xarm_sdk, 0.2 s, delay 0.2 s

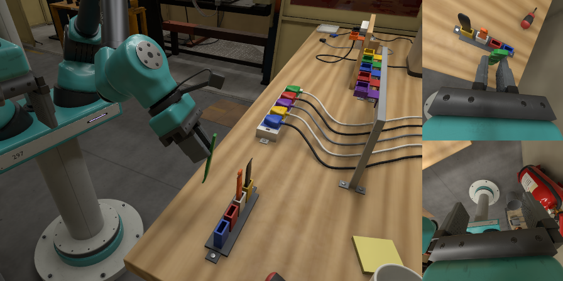R 664 -272 295, 0 0 -100, 0 -100 0, 94. L 776 -22 170, 61 16 -78, 38 -92 11, 17. Camera 1043 -348 498, -48 65 -59, 80 61 1
right.set_servo_cartesian([663.5, -272.1, 295.4, 180.0, 0.0, 0.0])
right.set_gripper_position(850)
left.set_servo_cartesian([776.5, -22.5, 169.6, 172.0, -38.1, 27.4])
left.set_gripper_position(157)

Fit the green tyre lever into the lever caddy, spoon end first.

right.set_servo_cartesian([663.6, -272.2, 295.2, 180.0, 0.0, 0.0])
left.set_servo_cartesian([825.4, -24.8, 140.6, 177.5, -46.4, 12.8])
left.set_gripper_position(0)
